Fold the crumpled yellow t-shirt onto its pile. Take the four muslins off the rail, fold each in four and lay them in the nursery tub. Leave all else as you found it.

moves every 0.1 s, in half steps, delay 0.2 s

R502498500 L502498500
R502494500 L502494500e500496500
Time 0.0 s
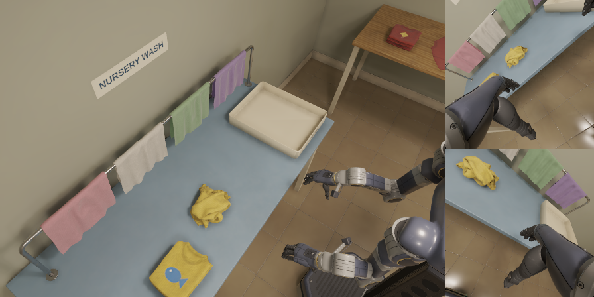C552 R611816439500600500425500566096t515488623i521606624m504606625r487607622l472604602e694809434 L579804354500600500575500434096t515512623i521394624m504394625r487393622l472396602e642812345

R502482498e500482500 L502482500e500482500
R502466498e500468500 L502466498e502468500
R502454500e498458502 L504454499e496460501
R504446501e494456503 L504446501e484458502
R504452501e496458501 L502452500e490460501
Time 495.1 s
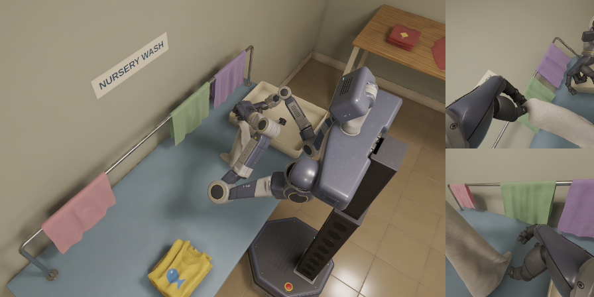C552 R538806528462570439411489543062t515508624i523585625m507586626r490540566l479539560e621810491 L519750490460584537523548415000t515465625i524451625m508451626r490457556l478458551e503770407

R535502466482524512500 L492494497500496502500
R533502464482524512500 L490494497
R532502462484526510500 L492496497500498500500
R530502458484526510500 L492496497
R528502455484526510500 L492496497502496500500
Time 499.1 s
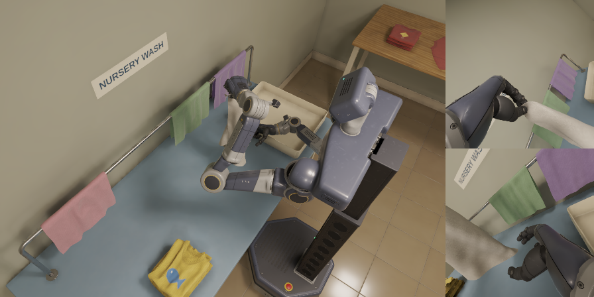C552 R540816511434526430427498568062t515508624i523585625m507586626r490540566l479539560e640810468 L510713485466582546508551415000t515465625i524451625m508451626r490457556l478458551e496747409

hold
R502498498
hold
hold
hold
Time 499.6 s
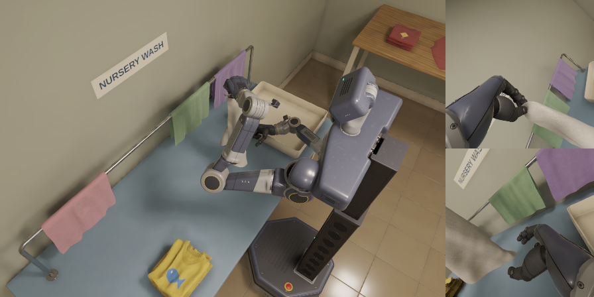C552 R540816511434526430427498568062t515508624i523585625m507586626r490540566l479539560e640810468 L510713485466582546509551415000t515465625i524451625m508451626r490457556l478458551e496747409

hold
hold
hold
hold
hold
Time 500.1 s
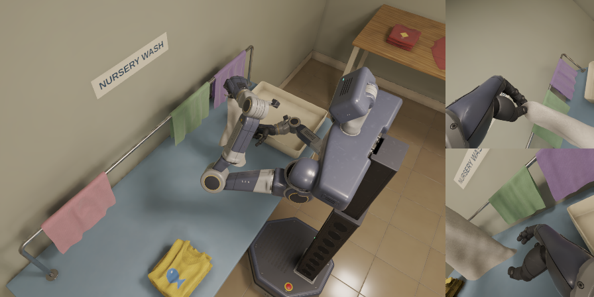C552 R540816511434526430427498568062t515508624i523585625m507586626r490540566l479539560e640810468 L510713485466582546509551415000t515465625i524451625m508451626r490457556l478458551e496747409

hold
hold
hold
hold
hold
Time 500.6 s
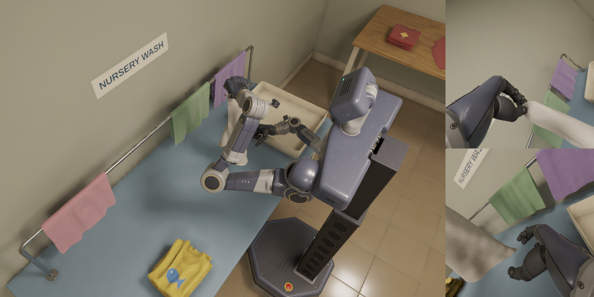C552 R540816511434526430427498568062t515508624i523585625m507586626r490540566l479539560e640810468 L510713485466582546509551415000t515465625i524451625m508451626r490457556l478458551e496747409

hold
hold
hold
hold
hold
